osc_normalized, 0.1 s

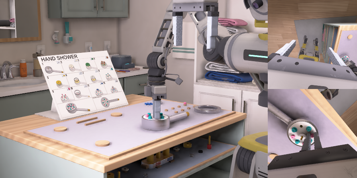R 162 -433 66, 0 0 -100, 36 93 0, 12. L 401 44 378, 0 0 -100, 0 -100 0, 110. Base. Camera 1066 803 442, -54 -83 -18, -84 54 0

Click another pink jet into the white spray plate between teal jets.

[0.001, 0.001, -0.020, 0.000, 0.000, 0.000, 0.99, 0.000, 0.000, 0.000, 0.000, 0.000, 0.000, -1.00, 0.000, 0.000, 0.000]
